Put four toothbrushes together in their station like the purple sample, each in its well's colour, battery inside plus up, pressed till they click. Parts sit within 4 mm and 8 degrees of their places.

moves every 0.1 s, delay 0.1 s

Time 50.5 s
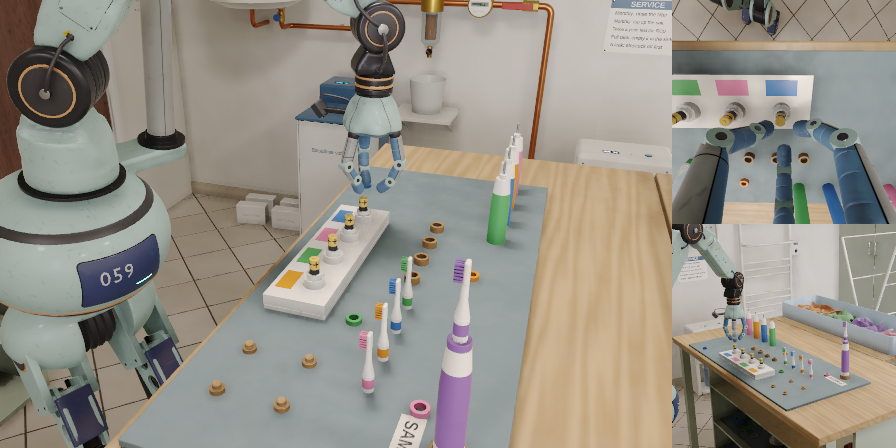C526 R519595493498600500576502564026t500479647i518510646m481511646e452478484

R536499514500500499500
R533503513500501498500
R525504510
R513502505
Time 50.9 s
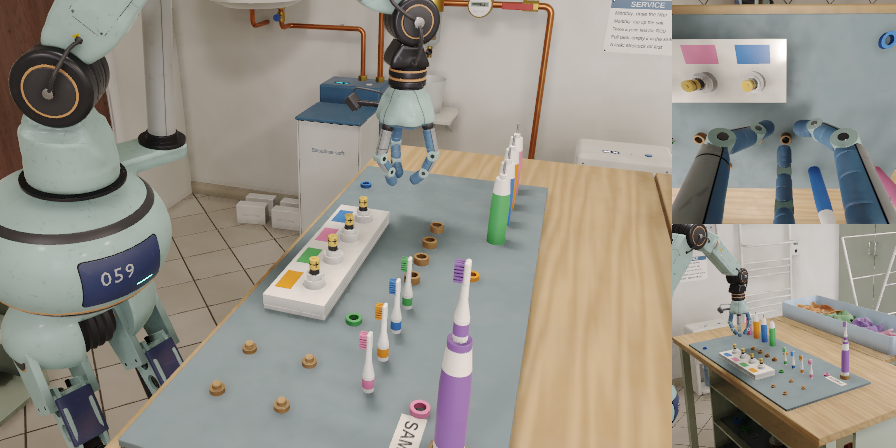C526 R532597498499600500577501564027t500479647i518510646m481511646e461485487

R504501502
hold
R500500500
hold
B500503500
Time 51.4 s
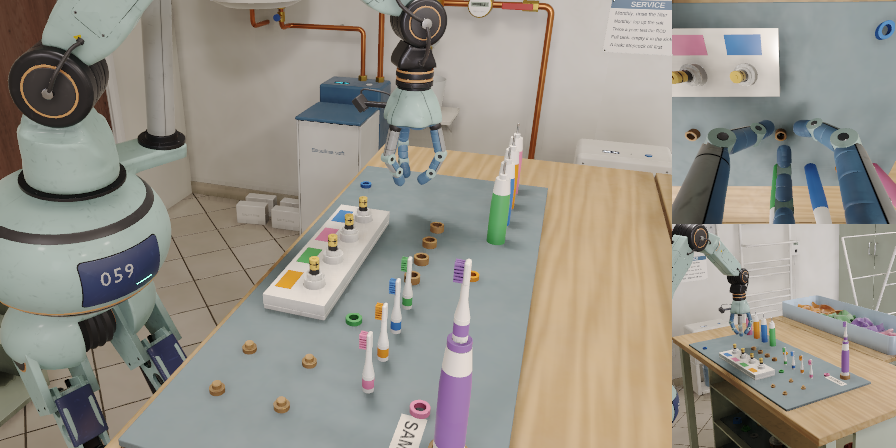C526 R532597498499600500577501564027t500479647i518510646m481511646e461485488

B501509500
B502516500
B502523500
B502528500
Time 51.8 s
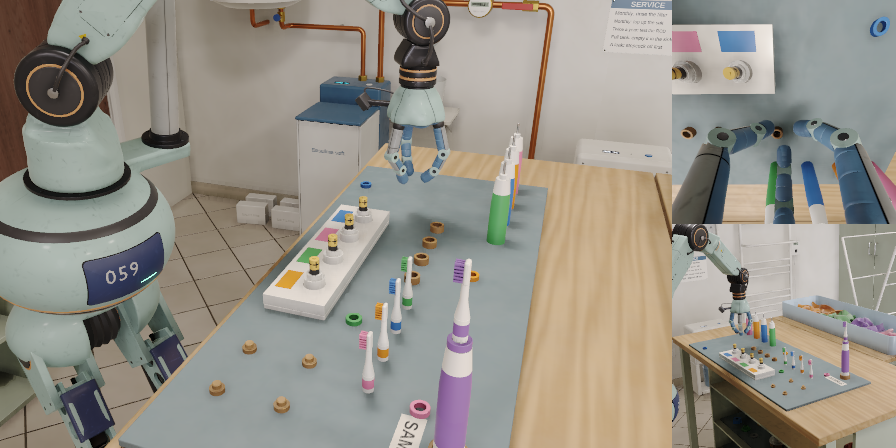C526 R536596501500600500577500564027t500479647i518510646m481511646e466485492

B502531501
B503532501
B503533500
B503533500
